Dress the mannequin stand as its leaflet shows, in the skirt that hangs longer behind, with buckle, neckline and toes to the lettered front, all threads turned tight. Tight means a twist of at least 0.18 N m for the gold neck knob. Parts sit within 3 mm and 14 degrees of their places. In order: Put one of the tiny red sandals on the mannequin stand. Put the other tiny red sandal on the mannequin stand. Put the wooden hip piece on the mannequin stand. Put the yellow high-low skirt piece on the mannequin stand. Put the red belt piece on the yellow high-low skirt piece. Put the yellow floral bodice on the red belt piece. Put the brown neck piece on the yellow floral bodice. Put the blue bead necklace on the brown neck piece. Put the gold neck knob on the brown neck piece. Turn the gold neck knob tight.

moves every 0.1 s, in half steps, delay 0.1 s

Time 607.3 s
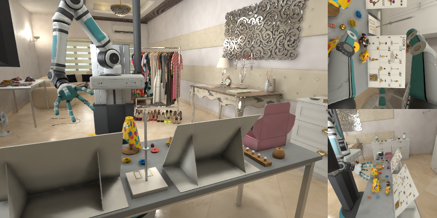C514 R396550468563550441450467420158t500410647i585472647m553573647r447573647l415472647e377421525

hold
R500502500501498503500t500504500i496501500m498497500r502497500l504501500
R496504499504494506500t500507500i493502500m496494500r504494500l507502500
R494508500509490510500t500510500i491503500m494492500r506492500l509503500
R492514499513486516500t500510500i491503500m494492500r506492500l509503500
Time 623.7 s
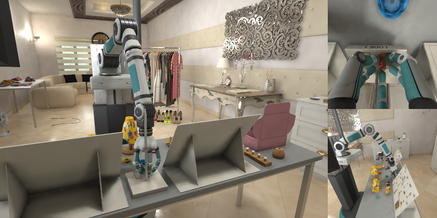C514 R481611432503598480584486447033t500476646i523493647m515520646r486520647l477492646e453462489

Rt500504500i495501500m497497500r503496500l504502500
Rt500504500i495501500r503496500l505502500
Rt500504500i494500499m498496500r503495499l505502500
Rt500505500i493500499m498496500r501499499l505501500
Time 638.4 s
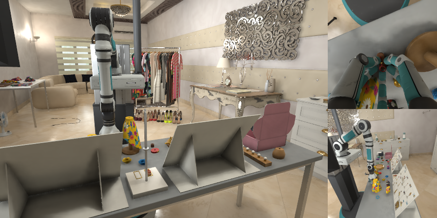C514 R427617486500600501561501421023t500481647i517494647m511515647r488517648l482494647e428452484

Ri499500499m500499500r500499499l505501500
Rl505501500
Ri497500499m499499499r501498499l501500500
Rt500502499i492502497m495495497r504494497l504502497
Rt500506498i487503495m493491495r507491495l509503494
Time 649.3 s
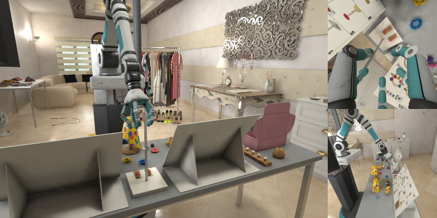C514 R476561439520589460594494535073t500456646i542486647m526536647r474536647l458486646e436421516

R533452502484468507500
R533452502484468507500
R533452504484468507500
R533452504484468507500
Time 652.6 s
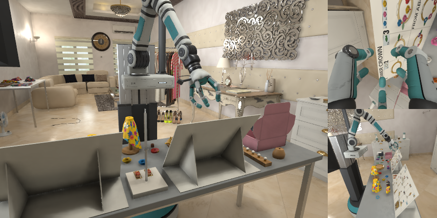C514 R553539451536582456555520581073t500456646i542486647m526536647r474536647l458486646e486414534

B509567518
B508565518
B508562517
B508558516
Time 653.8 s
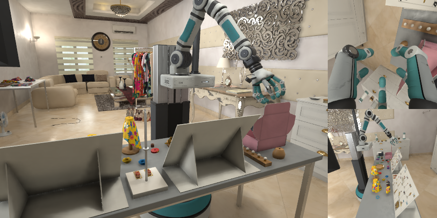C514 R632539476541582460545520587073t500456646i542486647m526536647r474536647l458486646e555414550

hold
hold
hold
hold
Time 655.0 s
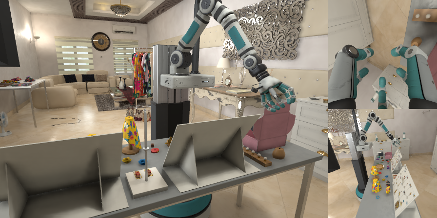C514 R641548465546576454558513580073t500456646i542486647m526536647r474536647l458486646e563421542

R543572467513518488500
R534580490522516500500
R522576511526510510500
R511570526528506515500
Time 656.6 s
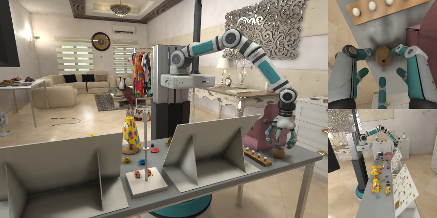C514 R652601478500600500575500566073t500456646i542486647m526536647r474536647l458486646e594467525

R497498501
R497498501500500500500
hold
R497498501500496500500
R497500501500492500500
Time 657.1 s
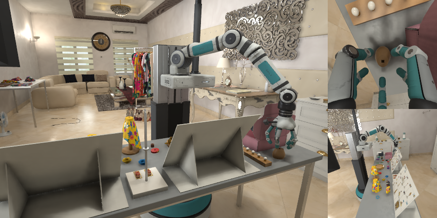C514 R652601478500600500575500567073t500456646i542486647m526536647r474536647l458486646e594468525

R499502502500486500500
R499504502500480500500
R499506502500472500500
R499510502500470500500
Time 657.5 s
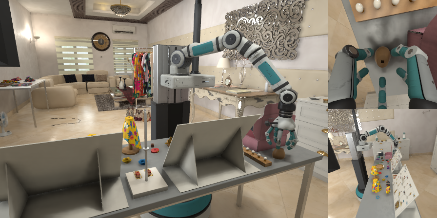C514 R652602479500600500566500576073t500456646i542486647m526536647r474536647l458486646e594469524

R499522502500478500500
R497536501501486498500
R497544501
R498546499
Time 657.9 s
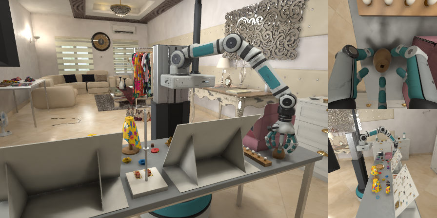C514 R653609479500600501553500585073t500456646i542486647m526536647r474536647l458486646e595473524

R497536501498500499500
R497522501
R497508501
hold
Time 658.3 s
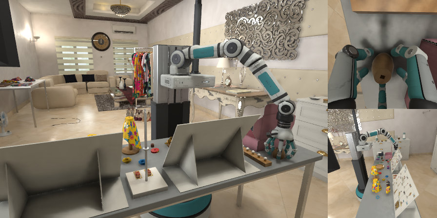C514 R653615479500600500553500585073t500456646i542486647m526536647r474536647l458486646e596480523

hold
Rt500501500i498501500m499499500r501499500l501501500
Rt500505500i495502500m497496500r503496500l504502500
hold
Rt500505500i495501500m497496500r503496500l504501500
Rt500505500i495501500m497496500r503496500l504501500
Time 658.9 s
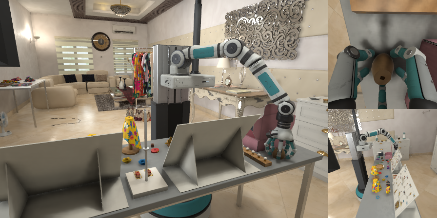C514 R653616479500600500553500585065t500460646i539488647m524533647r476533647l461488646e596480523

Rt500505500i495501500m497496500r503496500l504501500
Rt500505500i499501500m497496500r500499500l504501500
Rt500505500i501500500m497496500r500500499l504501500
Rt500505500m497496500l504501500
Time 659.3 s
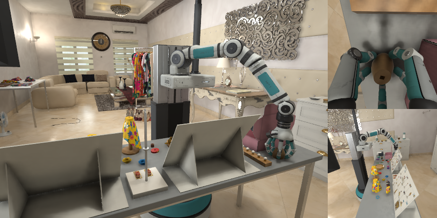C514 R653616479500600500553500585056t500466646i535488647m521529647r478531647l465489646e596480523

Rt500499500m497496500l504501500
Rm500499500l504501500
Rt500503499i496501499m498497499r502498500l502501500
Rt500509497i490503497m494492496r505493498l508503497
Rt500512496i485505495m491487494r508488496l513505494
Rt500512495i485505494m490486493r509487494l515505493
Rt500511496
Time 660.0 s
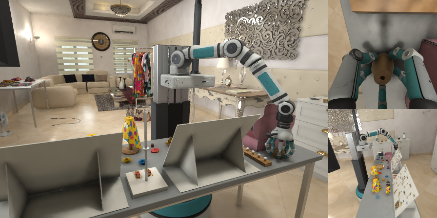C514 R653616479500600500553500585051t500469646i534489646m518526647r478530646l470490646e596480523

hold
Rr509488495
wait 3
R497484501
R497466501
R498444499
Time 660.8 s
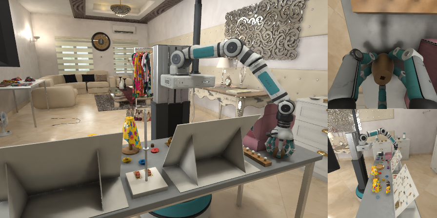C514 R653614479500600500553500585051t500469646i534489646m518525646r478530646l470490646e596479523

R498430495500504500500
R493422478500516500500
R488422459500526500500t500511496l513505495
R484432447502534501500
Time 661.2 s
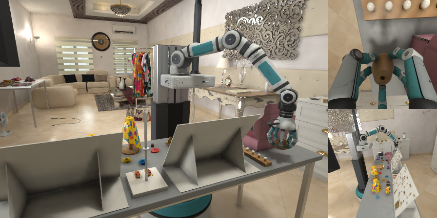C514 R652599475500600500560500580051t500469646i534489646m518525646r478530646l470490646e593469524

R484440442500536500500
R483446444500536500500
R483444444500538500500
R479444444500538500500
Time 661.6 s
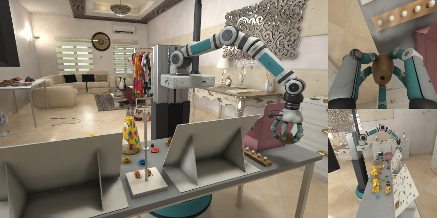C514 R649586463500600500579500561051t500469646i534489646m518526646r478530646l470490646e588464520

R474442445500536500500
R469442447500536500500
R463442451500538500500
R453440456500538500500
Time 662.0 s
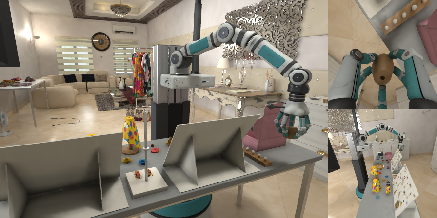C514 R643574450500600500593500536051t500469646i534489646m518526646r478530646l470490646e583462517

R445440459500536500500
R435438464500536500500
R427438472499536502500
R418438479499536502500
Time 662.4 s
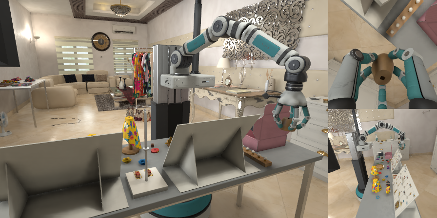C514 R631561442500600500600500508051t500469646i534489646m518526646r478530646l470490646e576454515

R413438481500536500500
R408438481500536500500
R408440481500536500500
R410440482500536500500
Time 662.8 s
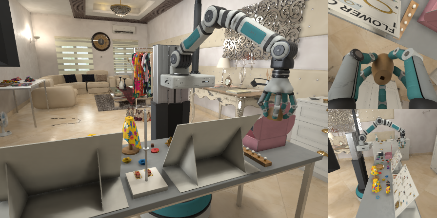C514 R612548437500600500598500480051t500469646i534489646m518526646r478530646l470490646e565442516

R410440482500536500500
R408444483502538501500
R408450483502538501500
R406454483499536502500i486506495r510488495l513506495
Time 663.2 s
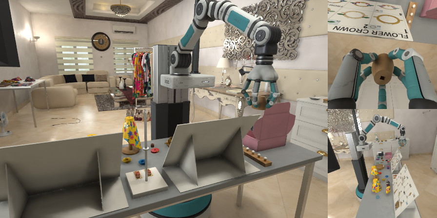C514 R592536433501600500588499453051t500469646i534489646m518526646r478530646l470490646e554433519

R403460484499536502500
R403466486500538500500
R400474487500538500500
R398478486500536500500
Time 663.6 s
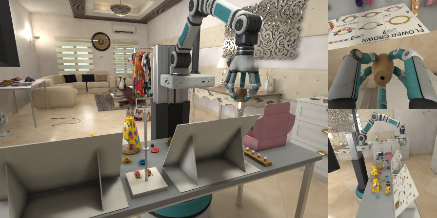C514 R571528430500600499572499430051t500469646i534489646m518526647r478530646l470491646e545428521

R398484486502536501500
R396490487502536501500
R393494488499536502500
R393498488499538502500
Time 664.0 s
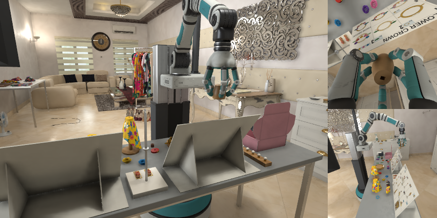C514 R549526426500600500550500413051t500469646i534489646m518526647r478530646l470491646e536426521

R393498488500538500500
R393500488500536500500
R393498488499536502500m490488493r510487494
R393498488499536502500
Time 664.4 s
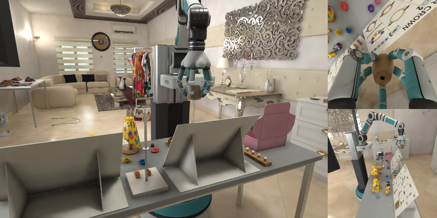C514 R525526424500600500523500403051t500469646i534489646m518526647r478530646l470491646e527427519

R395500489500536500500
R395500489500536500500
R393498488499536502500
R397500490499534502500
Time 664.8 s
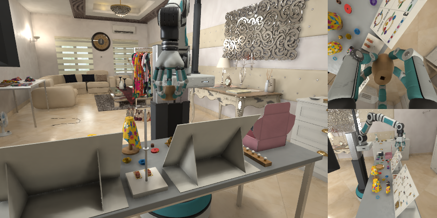C514 R502526421500600500496500400051t500469646i534489646m518526646r478530646l470491646e518430516

R405502491500530500500
R429510494498524499500
R456518498497514501500
R480524501499506502500
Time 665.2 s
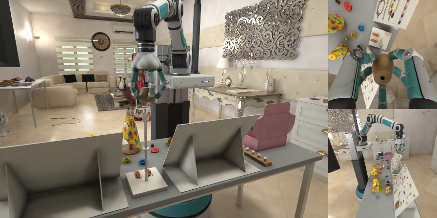C514 R483528419501600500475500403051t500469646i534489646m518526646r478530646l470491646e510435513

R496524500
R501514503
R503504503
hold
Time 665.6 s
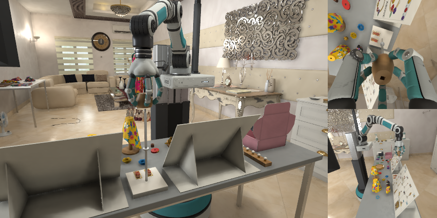C514 R482533418500600500474500404051t500469646i534489646m518526646r478530646l470491646e508437511

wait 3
R503498503
R505498504
hold
hold
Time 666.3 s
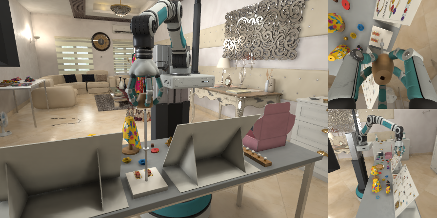C514 R482533418500600500474500404051t500469646i534489646m518526646r478530646l470491646e508437512

hold
R500504504500504500500t500510496i488504496m492489495r509489495l510506496
R500514506499506502500t500508497i491503497m494491496r507491496l507505497
R500520506499504502500t500506498i493502498m495493497r506493497l505504498
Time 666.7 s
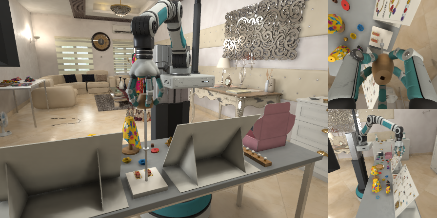C514 R482533418500600500473500404051t500469646i534489646m518526646r478530646l470491646e509437512

R501520503t500505499i495502499m496494498r504494498l504502499
R501520503t500504499i496502499m496495498r504495498l503501499
R501522503i496502499m497496499r503496499
R501524503t500503499i497502499r502496499l502501499
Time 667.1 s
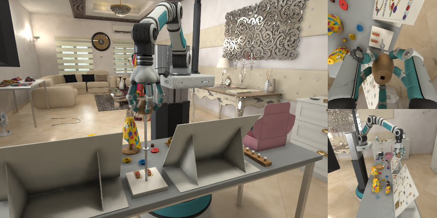C514 R482539419499600500471499404052t500469647i535489647m519526647r478531646l469491647e508438511

R501530503m497497499
R501538503r502497499l502501499
R501542503
R501538503493500502500i498501499m498497499
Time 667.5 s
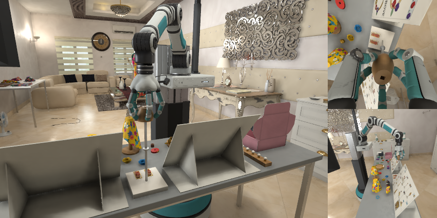C514 R482547419499600500471500404053t500468647i535489647m518527647r477531646l469490647e508441509

R500532504486500503500t500503499
R500524504476500506500
R500518504469500509500
R502514505464500510500t500503499
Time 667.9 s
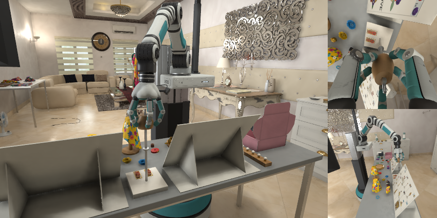C514 R482554419496599487471486405053t500468647i536489647m519527647r478531646l469490646e508439510

R502514505464500510500
R500514504464500510500i497500500l502500500
R502514505464500510500r502497499l503501499
R502514505464500510500
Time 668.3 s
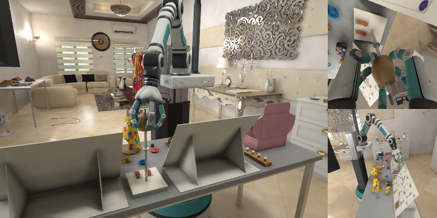C514 R482557419489592461473460412053t500467647i535490647m519527647r478532646l468490646e510432516

R502516505467500508500i499499499l502501499
R502524507474500507500
R502534507483500506500i499500499m498497498r501497499
R502544505
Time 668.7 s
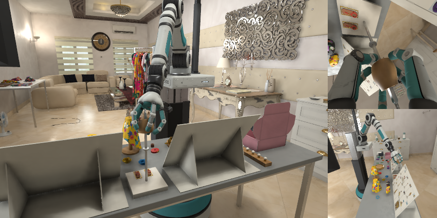C514 R482562419483580442476440424051t500471646i533489646m519527647r477532647l469490646e510431517

R500548504
R500548504i499500500m498496499
R502546505r502497499
R502540505
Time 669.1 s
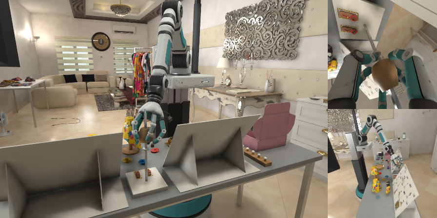C514 R482572419483579441477438425052t500471646i533489646m519527647r477532647l469490646e509437512

R500532504
R502520505
hold
hold
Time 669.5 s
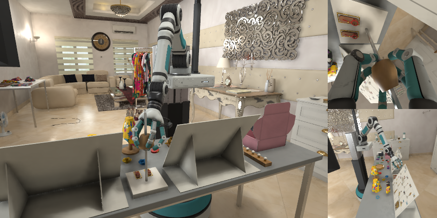C514 R482577419483579441477438425052t500471646i533489646m519527647r477533647l469490646e508441508

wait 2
Rt500498500i501500500m499498499r501497499l501500500
Rt500492501i505499501m503503500r499500500l495498501
Rt500487501i508497501m506507500r497503500l490497501
Rt500487500i508497501m507508500l490496500
Rt500492500i506498500r498502500
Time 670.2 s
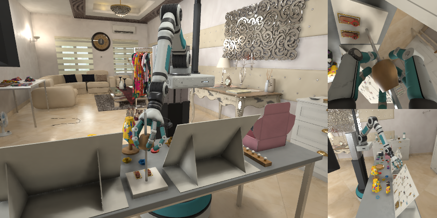C514 R482578419483579441477439425061t500463647i537488646m521530647r475534647l465489647e508442508

hold
hold
Rl499500500
R500488506
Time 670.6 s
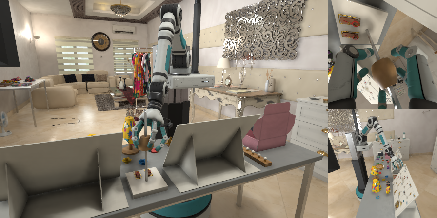C514 R483578419483579441477439425073t500456647i542486646m526536647r474536647l458486646e508442508

R503472514
R503452514
R502434507
R501418503
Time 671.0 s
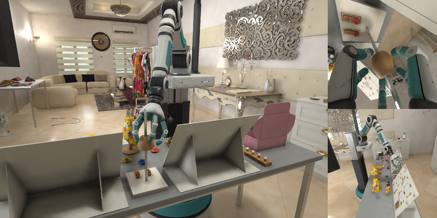C514 R483572421483579441477439425073t500456647i542486646m526536647r474536647l458486646e509437512

R500406500503500499500
R500400500508500497500
R498396499512500496500
R498400499517500496500
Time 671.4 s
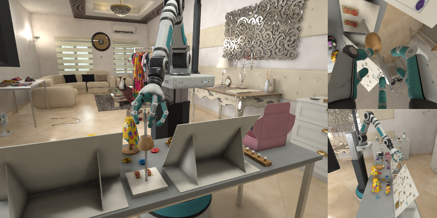C514 R483550421484581444476442422073t500455647i542486646m526536647r474536647l458486646e512426522

R498410499517500496500
R498430499515500495500
R498452499510500497500
R500472500505500498500
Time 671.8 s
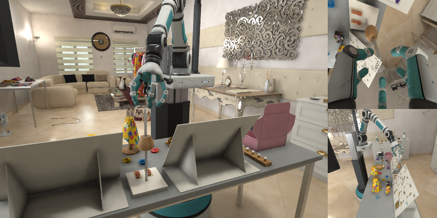C514 R483533421487588453474452416073t500455647i542486646m526536647r474536647l458486646e514420530

R499488502503500499500
hold
hold
hold
R501498503
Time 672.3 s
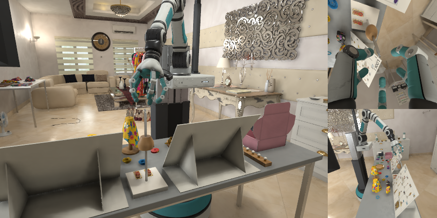C514 R483531421487588455474453416073t500455647i542486646m526536647r474536647l458486646e514419531

R501496503
R501488503e500490500
R499474502e501476498
R499460502e501464498
R499450502e501458503
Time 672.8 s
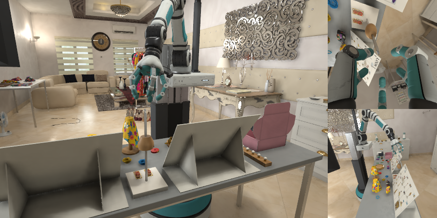C514 R483527421487588455474453416073t500455647i542486646m526536647r474536647l458486646e514417531

R499448502e501456503
R501452503e502456501
R501454503e500458500
R499458502e500460500
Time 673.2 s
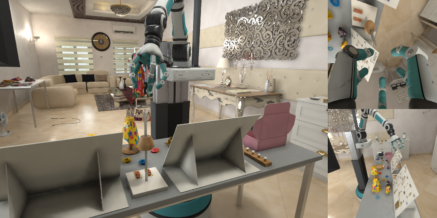C514 R483516421487588455474453416073t500455647i542486646m526536647r474536647l458486646e514407532

R499458502e500460500
R499458502e500460500
R500458504e500460500
R500464504e499462497
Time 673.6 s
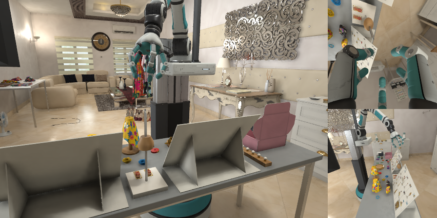C514 R483507421487588455474453416073t500455647i542486646m526536647r474536647l458486646e514398532

R499476502e498468493
hold
hold
hold
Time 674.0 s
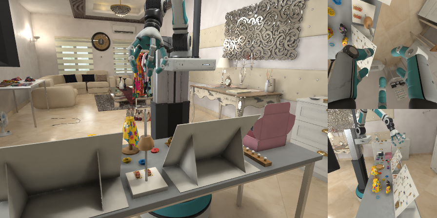C514 R483504421487588455474453416073t500455647i542486646m526536647r474536647l458486646e514392531

hold
hold
R496506516493504502500t500503500i498501500m498497500r502498500l502501500
R491516529486506503500t500506500i496501500m496495500r503496500l504501500
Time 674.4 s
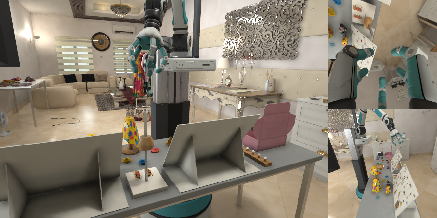C514 R483504421487588454474452416073t500456647i542486646m526536647r474536647l458486646e514392531

R485526544477510504500i496501500r503496500l504501500
R482532553473512504500i496501500r503496500l504501500
R486528546478510502500t500503499i496501499m497496498r503496499l504501499
R490518532487506501500t500501500i500500501m500499500r501499500l500500501
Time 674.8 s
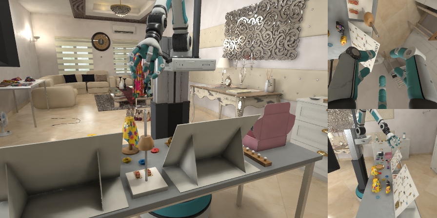C514 R479510430481579442469439427061t500461647i538488646m523531647r477531647l462488646e514389535

R487516527493506502500i499501500l501501500
R490516526495506502500
R492514527493506502500
R492514527493506502500i499500500
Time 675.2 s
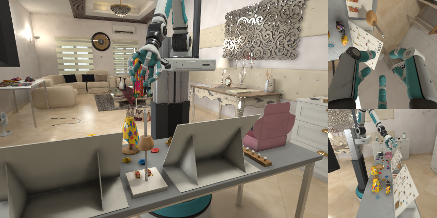C514 R477514435477575438467434433060t500462647i537488646m523530647r478531647l463488646e513389536

R488520532496506500500
R479536554503508497500
R469550574514510492500
R464556582525512490500
